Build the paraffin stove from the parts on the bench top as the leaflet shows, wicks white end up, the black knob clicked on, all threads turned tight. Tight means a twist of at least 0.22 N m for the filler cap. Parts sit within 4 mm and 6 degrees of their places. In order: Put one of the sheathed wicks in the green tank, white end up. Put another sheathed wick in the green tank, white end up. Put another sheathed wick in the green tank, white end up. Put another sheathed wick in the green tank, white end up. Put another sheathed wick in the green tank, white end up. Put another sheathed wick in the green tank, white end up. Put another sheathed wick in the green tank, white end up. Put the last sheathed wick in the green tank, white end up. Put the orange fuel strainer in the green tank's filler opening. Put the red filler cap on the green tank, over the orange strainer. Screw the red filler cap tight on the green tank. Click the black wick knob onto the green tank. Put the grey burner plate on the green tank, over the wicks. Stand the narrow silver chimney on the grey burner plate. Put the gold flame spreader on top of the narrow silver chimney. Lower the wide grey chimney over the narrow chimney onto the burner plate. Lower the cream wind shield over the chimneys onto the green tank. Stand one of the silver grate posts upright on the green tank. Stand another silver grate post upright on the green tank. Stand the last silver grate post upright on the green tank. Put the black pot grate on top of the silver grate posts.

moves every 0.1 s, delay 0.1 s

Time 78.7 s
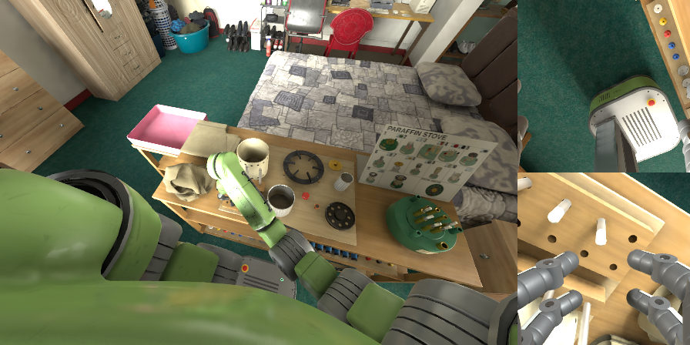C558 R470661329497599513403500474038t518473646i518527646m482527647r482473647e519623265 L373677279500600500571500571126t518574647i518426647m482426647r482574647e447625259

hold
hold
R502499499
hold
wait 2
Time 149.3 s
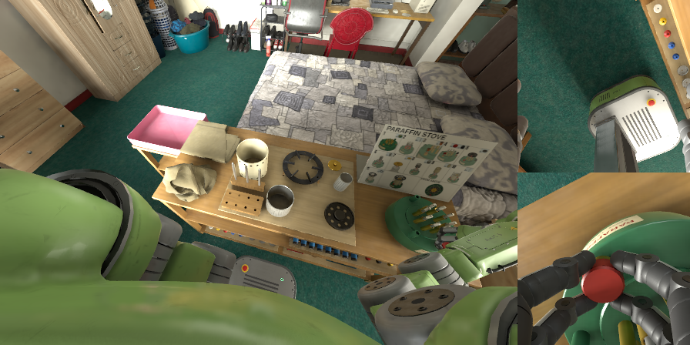C558 R668666278500600500421500562011t519487646i518513645m482512644r482487645e597614250 L373677279500600500571500571126t518574647i518426647m482426647r482574647e445629259

R498498498500491500500t500499500i500501500m500501500r500499500
R498498498500482500500i500501500r500499500
R498498498500465500500t500498500i500501500m500502500r500499500
R499499499500449500500t500498500i500502500m500503500r500499500
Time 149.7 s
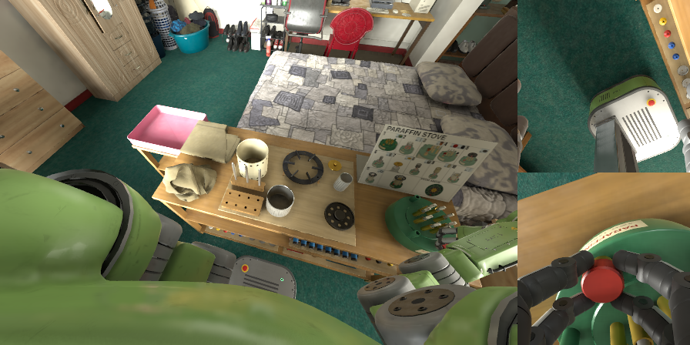C558 R668666277500600500411500546014t519485646i518515646m482513645r482485646e597613250 L373677279500600500571500571126t518574647i518426647m482426647r482574647e445629259

R499499499500441499500t500495500i500504500m500505500r500497500
R499499499501438499500t500494500i500506500m500508501r500494500
R499500499500439500500m500508501
R499499500500444500500t500497501m500505502
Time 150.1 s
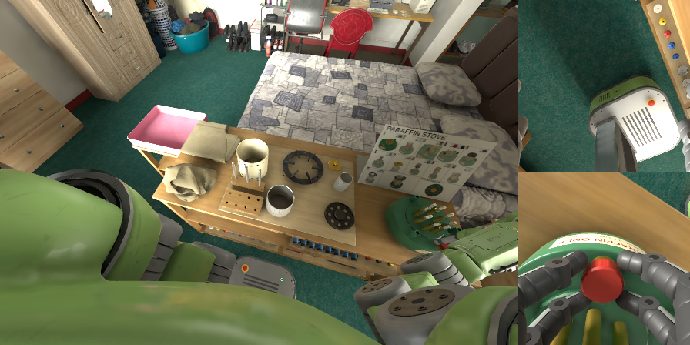C558 R669666278500600500407500462024t519480646i518520646m482519645r482480646e597611250 L373677280500600500571500571126t518574647i518426647m482426647r482574647e445629259

R499499500500465500500m500502501
Ri500501501
R499499499500498500500
hold
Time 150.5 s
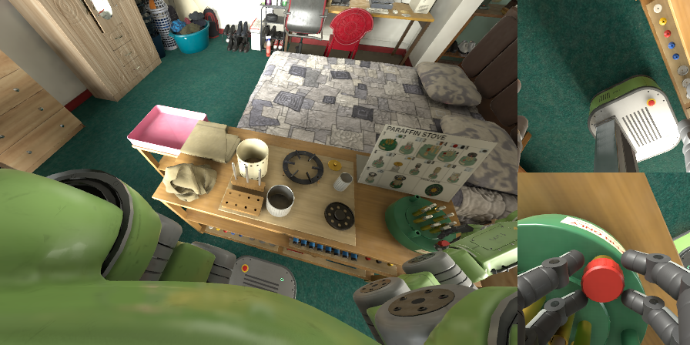C558 R669666278500600500431500428028t519478647i518522646m482522646r482478646e597609250 L373677280500600500571500571126t518574647i518426647m482426647r482574647e445629259

Rr500500501
Rt499503500i500496500m500498500r500501501
Rt499506499i500494499m500495500r500504500
Rt500506500i500494500r500505500
Rt500505500i500494500m500495500r500505500
Rt500499500m500495500r500505500
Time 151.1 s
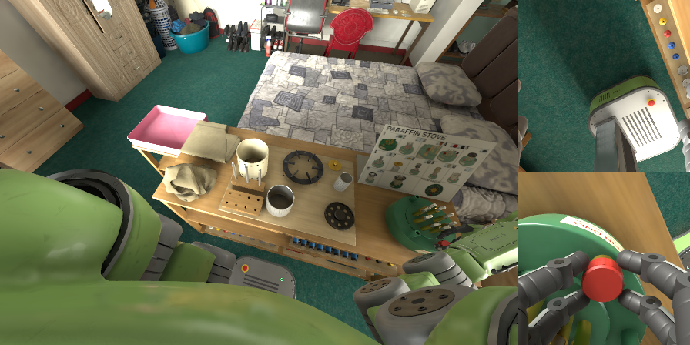C558 R669666278500600500431500428021t518481646i518518647m482520646r482480647e597609250 L373677280500600500571500571126t518574647i518426647m482426647r482574647e445629259

Rt500501499i500498499m500499499r500502499
Rt500505498i500494497m500495498r500505498
hold
R499499500500503500500m500497499
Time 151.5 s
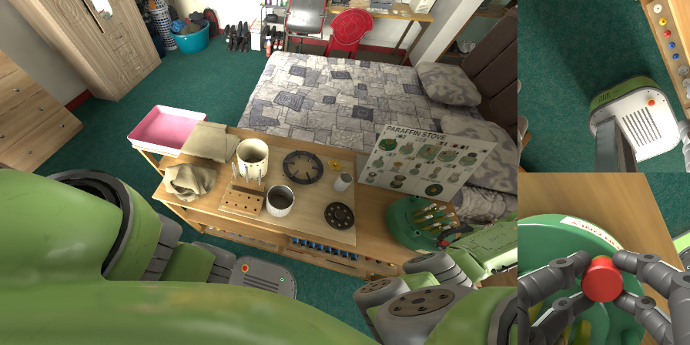C558 R669666278500600500431500428016t518483646i518515646m482515646r482485646e597609250 L373677280500600500571500571126t518574647i518426647m482426647r482574647e445629259

R499499500500520500500t500504499i500494498m500497499r500505498
R499499499500539500500t500505498i500492497m500496498r500506498
R499499499500548500500t500506498i500491497m500494498r500506498
R499498499500550499500i500490497m500494498r500507498
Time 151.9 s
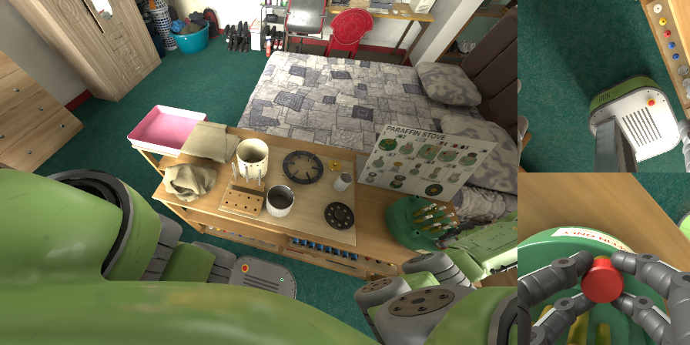C558 R668666278499600500409500459012t519485646i518513646m482512645r482487645e597610250 L373677280500600500571500571126t518574647i518426647m482426647r482574647e445629259

R499498499500550499500t500507498i500489496m500493498r500508497
R499498499500550500500t500507497m500492497r500509496
R499498499500549500500m500493497
R499498499500546500500t500508497i500488495m500492497r500511496
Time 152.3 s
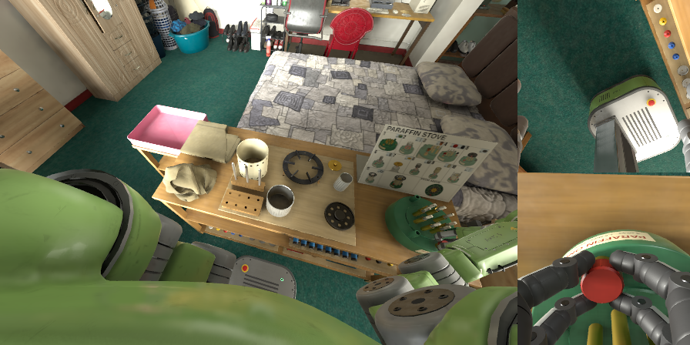C558 R668666278500600500405500530010t519486646i518512646m482511645r482487645e597613250 L373677279500600500571500571126t518574647i518426647m482426647r482574647e445629259

R499498499501529500500
R499498499501511500500
R499498499500502500500t499506498i500490496m500493497r500508497
Rt499504499i500492497m500495498r500506498
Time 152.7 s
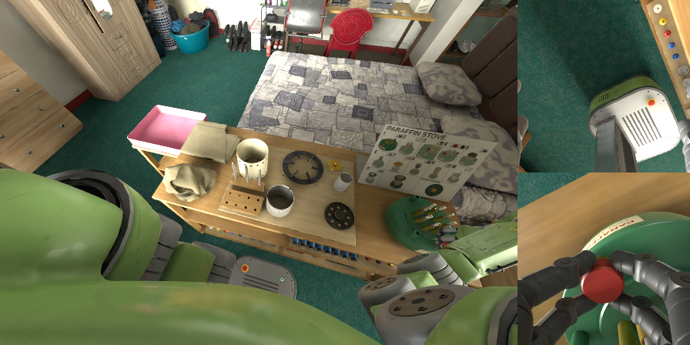C558 R669666278500600500421500561009t519487646i518512646m482511645r482488645e597614250 L373677279500600500571500571126t518574647i518426647m482426647r482574647e445629259

Rt499503499i500494498m500496499r500505499
R498498499500499500500t500502499i500498499m500499499r500502499
R499498499500497500500t500500499i500500499m500501500r500500499
R499499499500492500500t500499500i500501500r500499500
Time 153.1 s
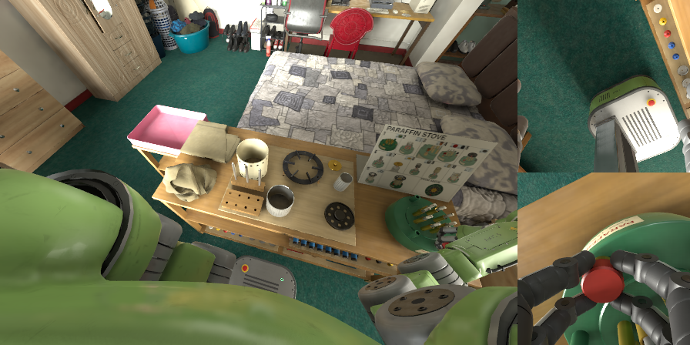C558 R669666278500600500420500561011t519486646i518514646m482512645r482486646e597614250 L373677279500600500571500571126t518574647i518426647m482426647r482574647e445629259

R498499499500483500500t500498500i500501500m500502500r500499500
R498498499500466500500t500498500i500501500m500502500r500498500
R499499499500450500500t500494500i500506500m500507500r500494500
R499500499500442500500t500492500i500507500m500509501r500493500
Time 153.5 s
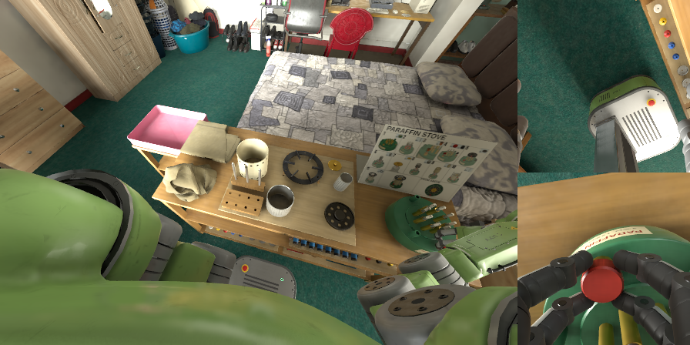C558 R669666278500600500407500537015t519484646i518515646m482514645r482484646e597613250 L373677279500600500571500571126t518574647i518426647m482426647r482574647e445629259

R499499499500440500500m500509501
R499499499501440500500t500497500m500504501
R499499500501445500500t500500501
R500499499500465499500
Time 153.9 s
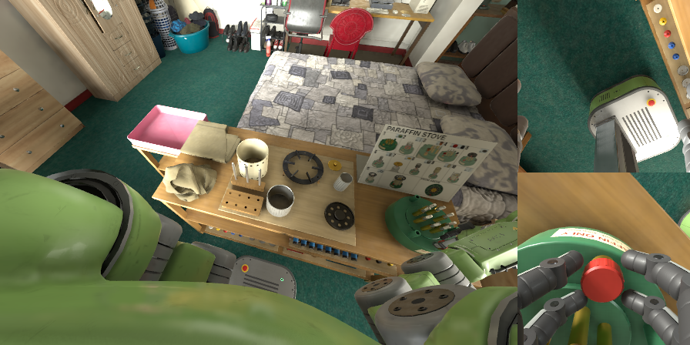C558 R668666278499600500417500444029t519477646i518522646m482523646r482477646e597611250 L373677280500600500571500571126t518574647i518426647m482426647r482574647e445629259

hold
R499499499500498500500
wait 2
Rt499504500i500498501m500498501r500502501
Rt499506500i500496501m500493501r500507501
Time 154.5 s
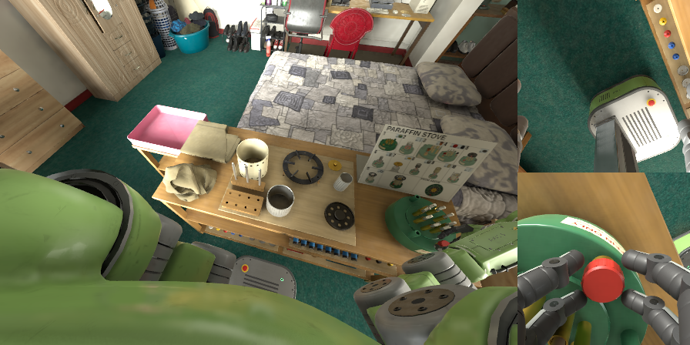C558 R669666278500600500431500428029t519478647i518522646m482522646r482477646e597610250 L373677280500600500571500571126t518574647i518426647m482426647r482574647e445629259

Ri500495500m500496500r500506500
Rt500506500i500494500m500494500r500506500
Rt500502499i500497499m500497499r500503499
Rt500505498i500493498m500492498r500507498
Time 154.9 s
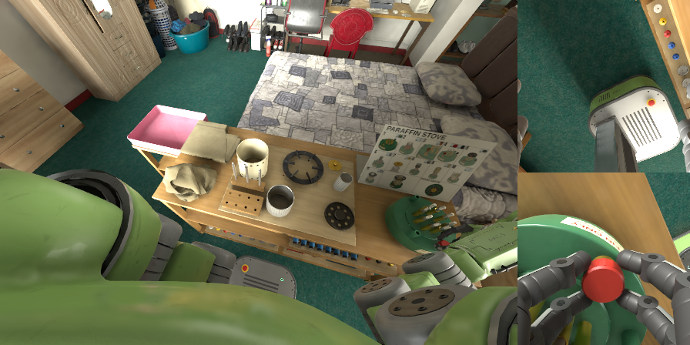C558 R669666278500600500431500428018t518483647i518518647m482517647r482483647e597610250 L373677280500600500571500571126t518574647i518426647m482426647r482574647e445629259

R499500499500503500500t500508496i500489495m500489495r500511495
R499499499500520500500t500506498i500492497m500492497r500507497
R499498499500539500500t500506498i500495498m500494498
R499498499500548500500i500495498
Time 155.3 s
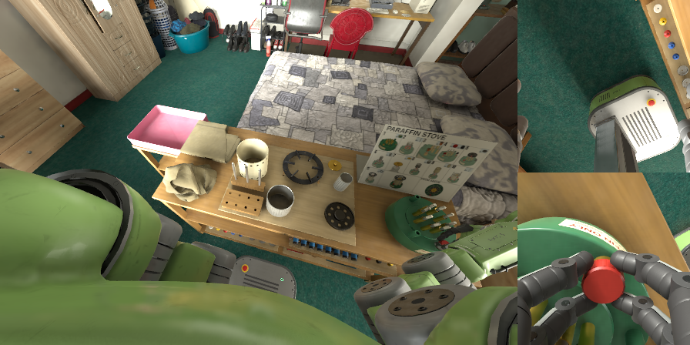C558 R669666278500600500423500436012t518485646i518513645m482513645r482488645e597610250 L373677279500600500571500571126t518574647i518426647m482426647r482574647e445629259

R499498499500549500500t500507498i500493498m500493498r500506498
R499498499500550500500t500508497i500492497m500492497r500508497
R499498499500550499500i500491497m500491497
R499498499500549499500i500491496m500491496r500509496
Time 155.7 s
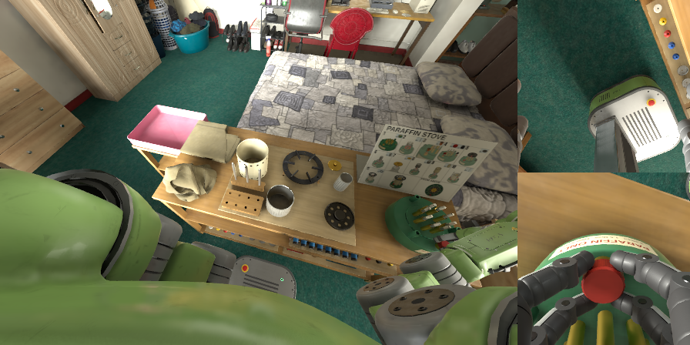C558 R669666278500600500400500503011t519486646i518513645m482512645r482488645e597612250 L373677279500600500571500571126t518574647i518426647m482426647r482574647e445629259

R499498499500546500500
R499498499500529500500
R499498499500511500500
Rt500505498i500494498m500493498r500506498
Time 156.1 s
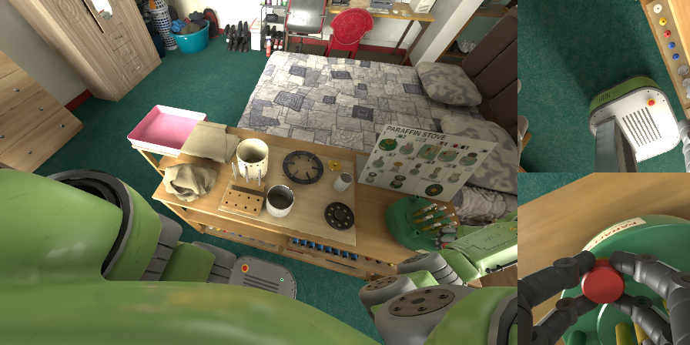C558 R669666278500600500418500558010t519487646i518512645m482512645r482488645e597614250 L373677279500600500571500571126t518574647i518426647m482426647r482574647e445629259

Rt500504498i500496498m500495498r500504498
hold
Rt500501499i500499499m500499499r500501499
R498498499501498500500t500495501i500505501m500505501r500495501
R498498499501492500500t499492501i500509501m500509501r500491502
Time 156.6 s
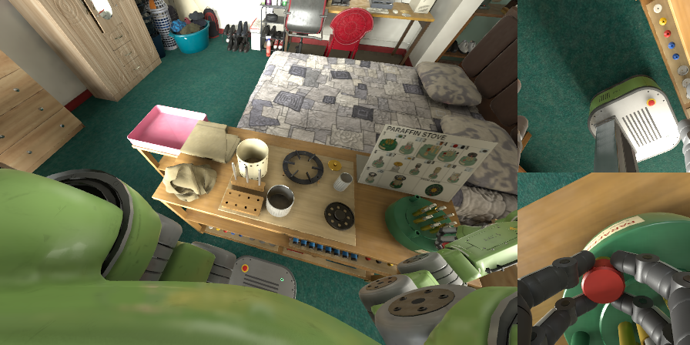C558 R669666278500600500421500561012t519486646i518514645m482513645r482487645e597614250 L373677279500600500571500571126t518574647i518426647m482426647r482574647e445629259

R499498499500483500500t499492501i500509501m500510501r500490502
R499499499500466500500
R499500500500450500500t500498500m500503500r500497500
R499500500500442499500e498491500 Le500501500
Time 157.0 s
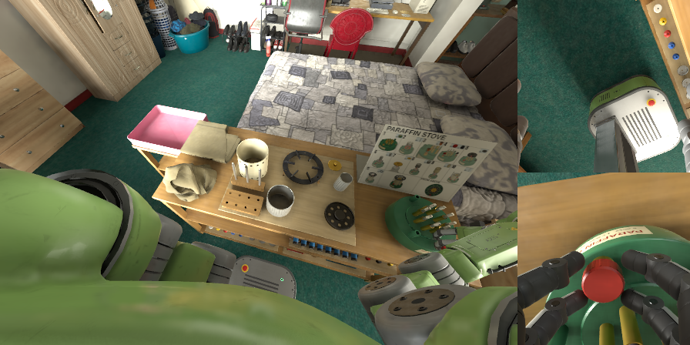C558 R669666278500600500404500528029t518477647i518522646m482523646r482477647e598614250 L373677280500600500571500571126t518574647i518426647m482426647r482574647e445629259

R499500500500440499500
R499499499500440499500
R499500499500444500500
R499499499500465500500
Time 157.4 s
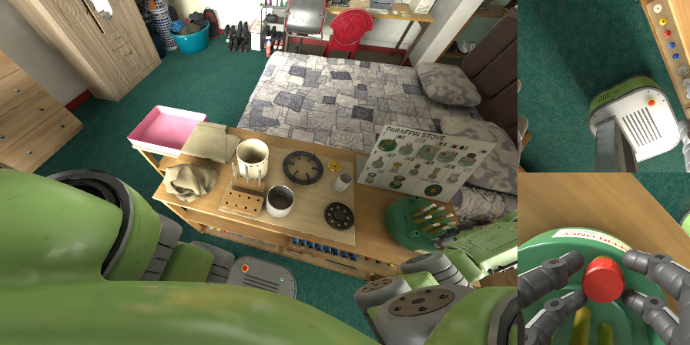C558 R669667278500600500417500444030t518477647i518523646m482523646r482477647e597611250 L373678280500600500571500571126t518574647i518426647m482426647r482574647e445631259

R500499499500487500500
R499499499
hold
Rt500503500i500498500m500498500r500503500
Rt500505500i500495500m500496500r500505500
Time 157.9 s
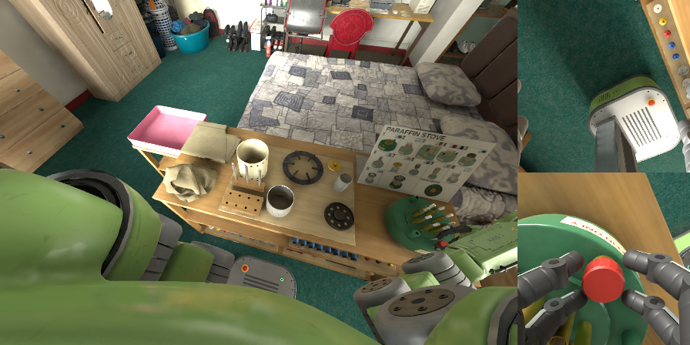C558 R669667278500600500431500428030t518477647i518523646m482523646r482477647e597610250 L373678280500600500571500571126t518574647i518426647m482426647r482574647e445631259

Rt500505500m500496500
Rt500505500i500495500m500496500r500505500
Rt500505500i500495500m500496500r500505500
Rt500501500i500495500m500496500
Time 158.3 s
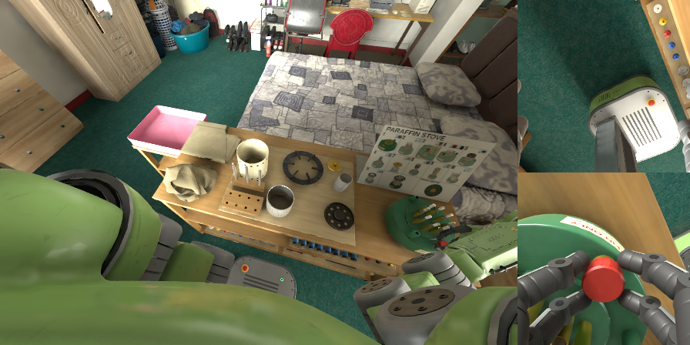C558 R669667278500600500431500428020t518482647i518518646m482519646r482482647e597610250 L373678280500600500571500571126t518574647i518426647m482426647r482574647e445631259

Rt500501500i500499500m500498500r500501500
Rt500505498i500495498m500496498r500504498
R499499499500503500500m500496498r500505498
R499499499500520500500t500506498i500494498m500496499r500506498
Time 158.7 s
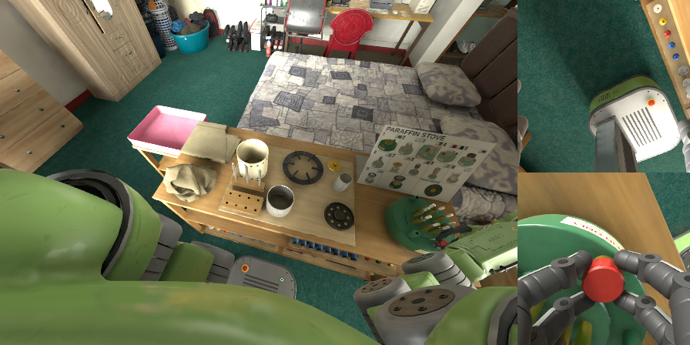C558 R669667278500600500431500428016t518484647i518516647m482515646r482485646e597610250 L373678280500600500571500571126t518574647i518426647m482426647r482574647e445631259

R499499499500539500500t500506498i500493498m500496499r500506498
R499499499500548500500t500507498i500493498m500495499r500506498
R499499499500549500500i500491497m500494498r500507498
R499499499500549500500t500508497i500490496m500493497r500508497
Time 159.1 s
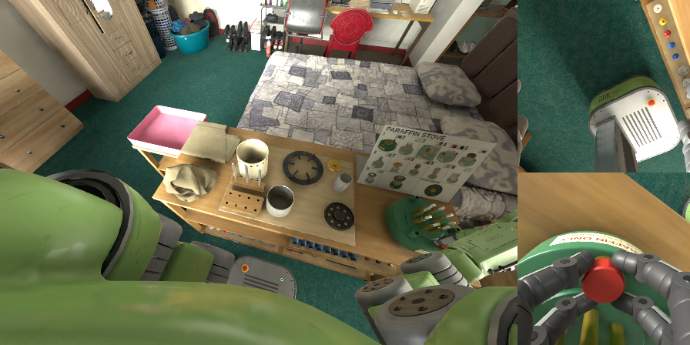C558 R669667278500600500403500476012t518486646i518514646m482513645r482488646e597612250 L373678279500600500571500571126t518574647i518426647m482426647r482574647e445630259

R499498499500550500500i500489496m500492497r500510497
R499498499500550500500t500509496i500488495m500491496r500510496
R499498499500546500500m500492497
R498498499500529500500
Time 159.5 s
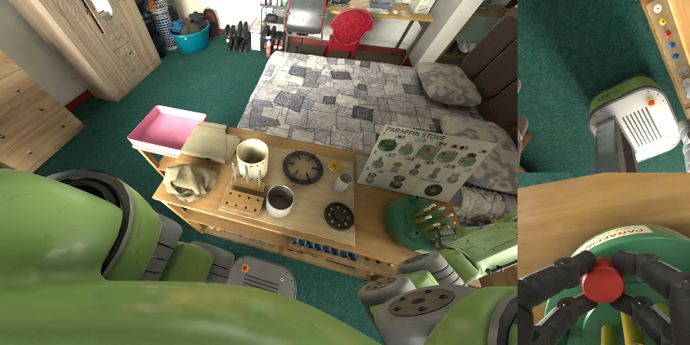C558 R669667278500600500412500547011t519487646i518514646m482512645r482488646e597614250 L373678279500600500571500571126t518574647i518426647m482426647r482574647e445630259

R498498499500511500500
hold
hold
Rt500506498i500492497m500494498r500507497
R498498499500497500500t500502499i500497499m500498499r500502499
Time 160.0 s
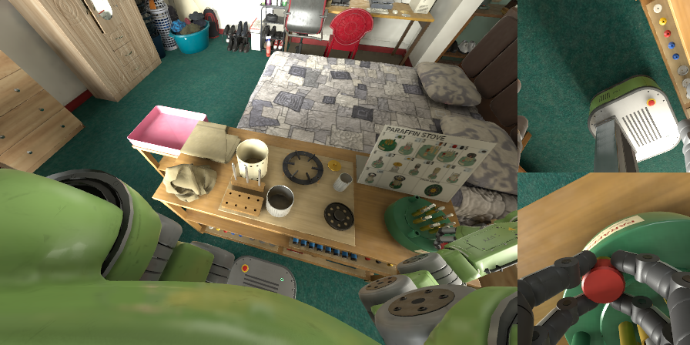C558 R669667278500600500421500562010t519487646i518514646m482512645r482488646e597615250 L373678279500600500571500571126t518574647i518426647m482426647r482574647e445630259

R498498499500491500500t500499500i500501500m500501500r500499500
R498498499500482500500t500499500i500501500r500499500
R499499499500465500500t500498500i500501500m500502500r500499500
R499499499500449500500t500498500i500502500m500503500r500499500
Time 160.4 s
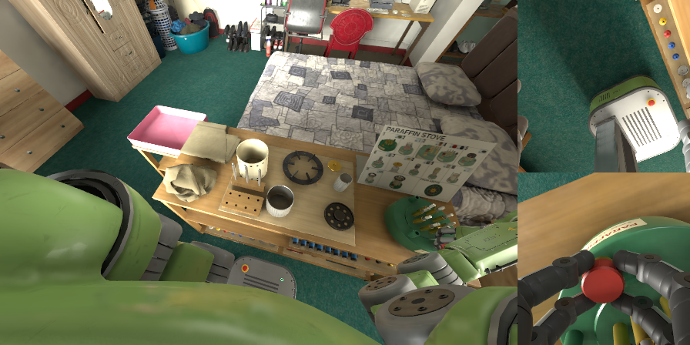C558 R669667278500600500414500551014t519486646i518516646m482513645r482486646e597614250 L373678279500600500571500571126t518574647i518426647m482426647r482574647e445631259

R499499499500441500500t500494500i500506500m500507501r500494500
R499499499500440499500t499492500i500507500m500510501r500492500
R499499500501440499500i500505500m500509501
R499499500500444500500t499497500m500504501
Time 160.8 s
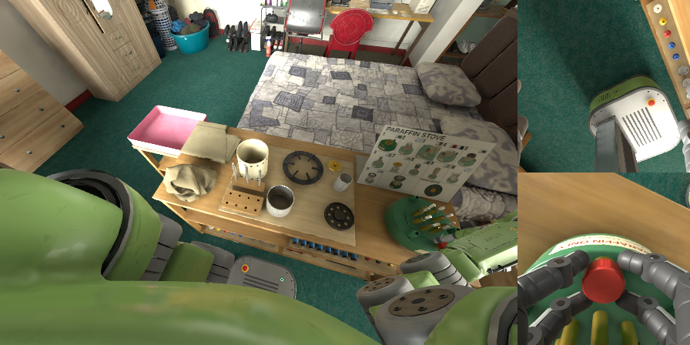C558 R669667278500600500401500484021t519482646i518519646m482517645r482483646e597612250 L373678280500600500571500571126t518574647i518426647m482426647r482574647e445631259

R499499499500464500500r500499500
hold
hold
hold
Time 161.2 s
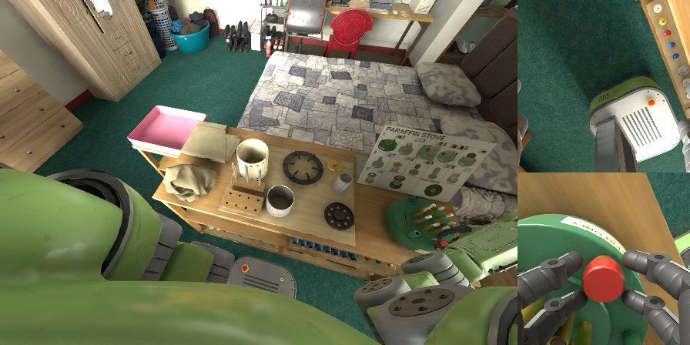C558 R669667278500600500431500428030t518477646i518523646m482523647r482478646e597611250 L373678280500600500571500571126t518574647i518426647m482426647r482574647e445631259

R500499499500500500500t500505500i500496500m500495500r500504500
Rt500510500
Rt500504500i500496500m500495500r500504500
Rt500504500i500496500m500495500r500504500
Rt501500500i500496500m500495500r500504500
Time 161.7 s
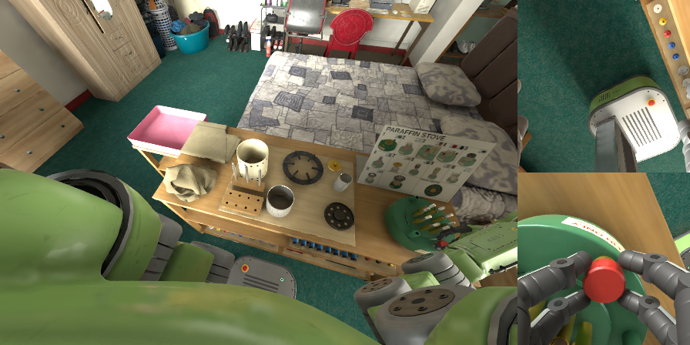C558 R669667278500600500431500428019t518484646i518519646m482518647r482481646e597610250 L373678280500600500571500571126t518574647i518426647m482426647r482574647e445631259

Ri500496500r500504500
Rt500502499i500498499m500497499r500502499
Rt500505498i500493497m500493497r500506497
Rt500506498i500492497m500492496r500507497
R499499500
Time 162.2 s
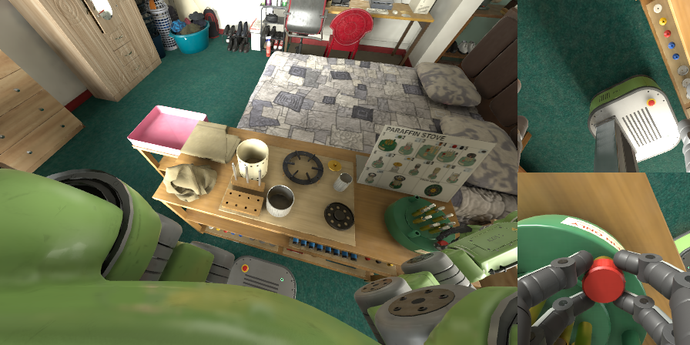C558 R669667278500600500431500428015t519485646i518516646m482514647r482485646e597611250 L373678280500600500571500571126t518574647i518426647m482426647r482574647e445631259

R499499500500511500500t500505498m500492497r500506498
R499499500500530500500i500493497r500506498
R499498500500544500500i500493498
R499498499500549500500t499505498i500492497r500507498
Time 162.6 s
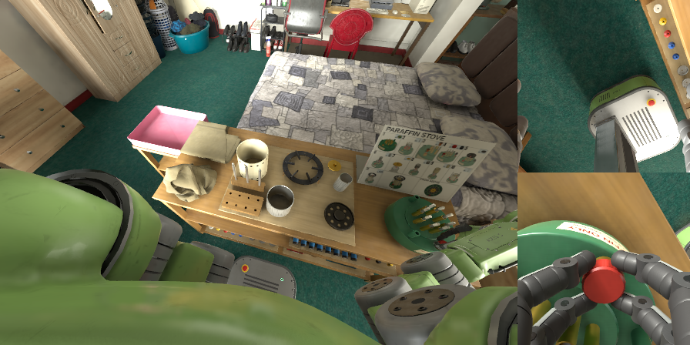C558 R669667278500600500418500443011t519487645i518514645m482512645r482487645e597611250 L373678280500600500571500571126t518574647i518426647m482426647r482574647e445631259

R499499499500550500500t499506498i500491497m500491497r500508497
R499498499500550500500t500507497i500490496m500490496r500509496
R499498500500550500500
R499498500500549500500t500508497
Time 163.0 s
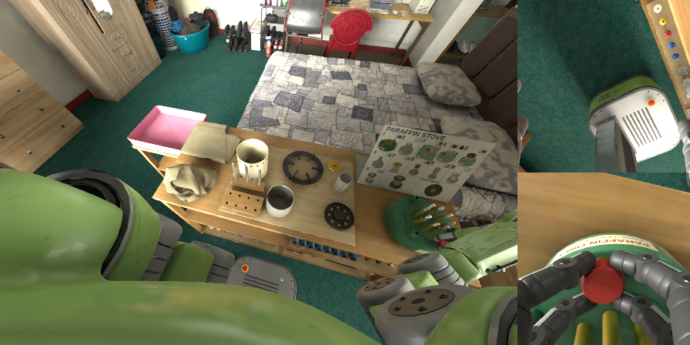C558 R669667278500600500401500512010t519487645i518513645m482512645r482487645e597613250 L373678279500600500571500571126t518574647i518426647m482426647r482574647e445631259

R499498499500538500500r500509497
R499498499500519500500
hold
hold
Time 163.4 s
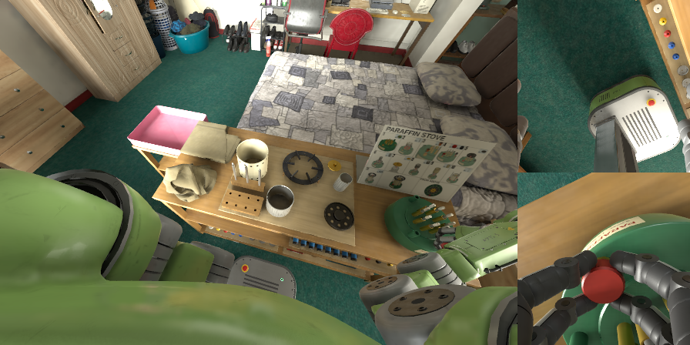C558 R669667278500600500420500560009t519488645i518513645m482511645r482487645e597615251 L373678280500600500571500571126t518574647i518426647m482426647r482574647e445631259

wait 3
R499497499
hold
hold
Rt500504499i500495498m500495498r500505498
R499497500501498499500t500499500i500499500m500499500r500500501
R499497500500492499500i500501500m500501500r500499500
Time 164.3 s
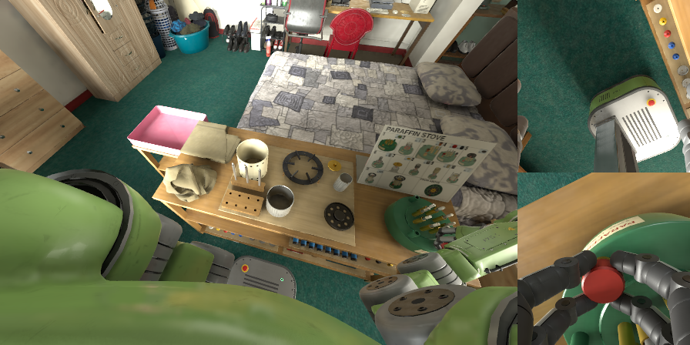C558 R669667278500600500420500561010t519487646i518513645m482512645r482487645e597615250 L373678279500600500571500571126t518574647i518426647m482426647r482574647e445630259

R499498499500484500500t500499500i500501500m500502500r500498500
R499498499500466500500t500498499i500502499m500502499r500498499
R499498499500450500500t500497500m500503500r500498500
R498499499500442500500t499493500i500506500m500508500r500494500
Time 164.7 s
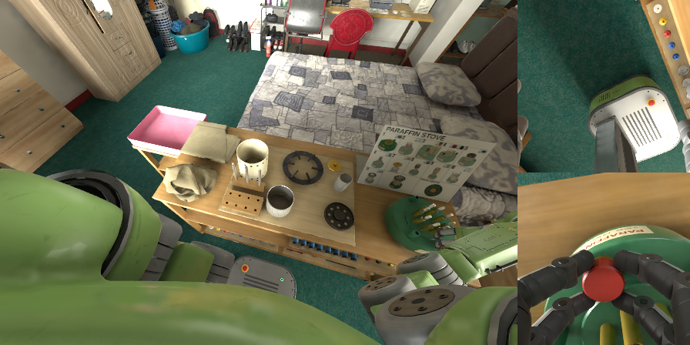C558 R669667278500600500407500537014t519486646i518516646m482514646r482485646e597614250 L373678280500600500571500571126t518574647i518426647m482426647r482574647e445631259

R498500499500440500500t499493501i500507501m500510501r500494501
R499500499500440500500i500505501m500507501
R499499499500444500500m500503501r500497501
R499499499500464500500
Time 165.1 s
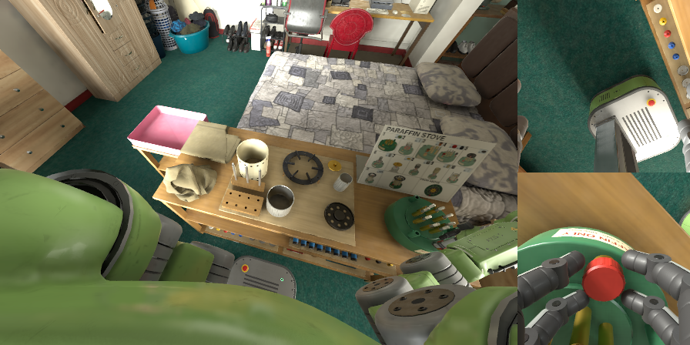C558 R669667278500600500412500453028t518478646i518522646m482522646r482479646e597612250 L373678280500600500571500571126t518574647i518426647m482426647r482574647e445631259

hold
hold
hold
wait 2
R500500499
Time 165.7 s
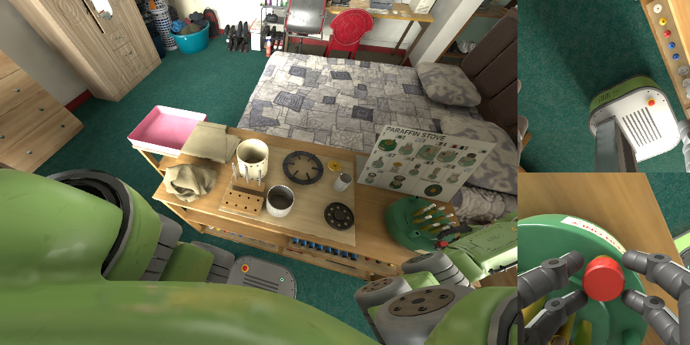C558 R669667278500600500431500428029t518478646i518522646m482523647r482478647e597611250 L373678280500600500571500571126t518574647i518426647m482426647r482574647e445631259

hold
R499500500
hold
hold
Rt500502500i500498500m500497500r500503500
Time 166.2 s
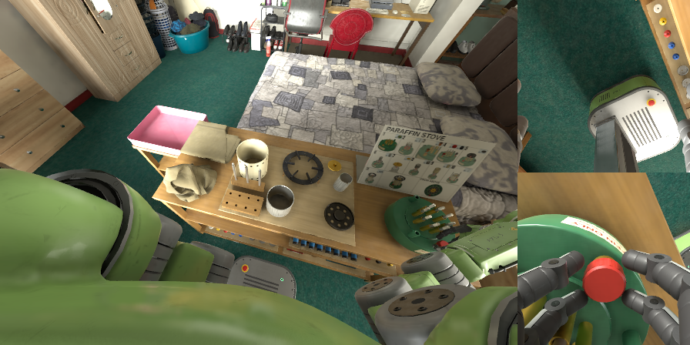C558 R669667278500600500431500428029t518478646i518522646m482523647r482478647e597611250 L373678280500600500571500571126t518574647i518426647m482426647r482574647e445631259

Rt500504500i500496500m500495500r500505500
Rm500495500r500505500
Rt500504500i500496500m500495500r500505500
Rt500504500i500496500m500495500r500505500
Rt500504500i500496500m500496500
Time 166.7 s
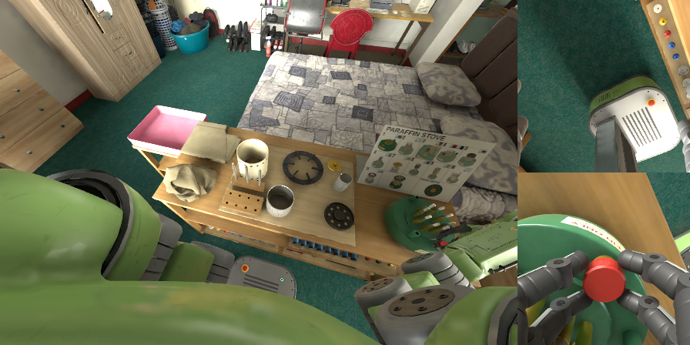C558 R669667278500600500431500428022t518481646i518519646m482518647r482482647e597611250 L373678280500600500571500571126t518574647i518426647m482426647r482574647e445631259

Rt500501500i500499500m500498499r500502499
Rt500503499i500494498m500494498r500506498
R500499499500503499500
R500499499500520499500t500504499r500506498
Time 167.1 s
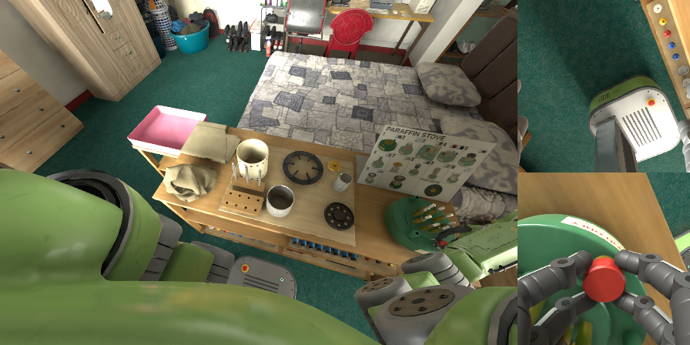C558 R669667278500600500430500428015t518484646i518516646m482514646r482487646e597611250 L373678280500600500571500571126t518574647i518426647m482426647r482574647e445631259

R499499499500538500500t500504498i500494498m500494498
R499499499500548500500t500505498i500493498m500493498r500506498
R499499499500549500500t500506497i500492497m500492497r500507497
R499498499500549500500t500507497i500491496r500509496
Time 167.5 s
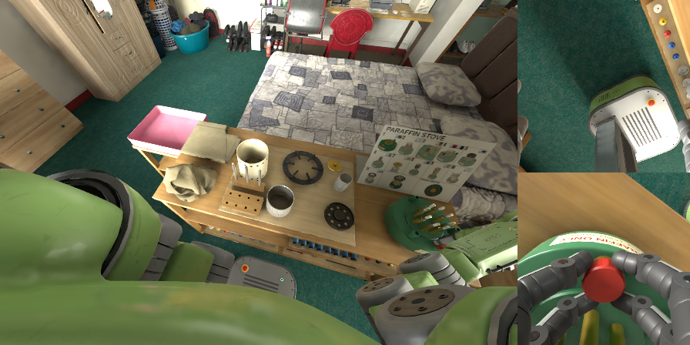C558 R669667278500600500406500467014t518485646i518514646m482512646r482489646e597613250 L373678279500600500571500571126t518574647i518426647m482426647r482574647e445630259

R499498499501550500500t500508497i500490496m500491496r500510496
R499498499501550500500
R499498499500546500500
R499498499500529500500
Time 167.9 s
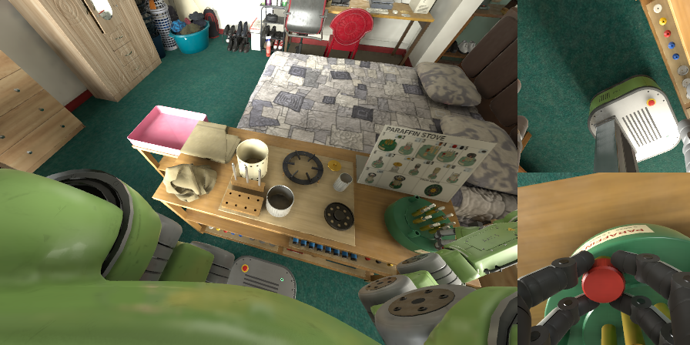C558 R669667278500600500408500539012t519486646i518514645m482511645r482489645e597615250 L373678279500600500571500571126t518574647i518426647m482426647r482574647e445630259

R499498499500511500500
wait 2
Rt500506498i500493497m500494498r500507497
hold
R498497499
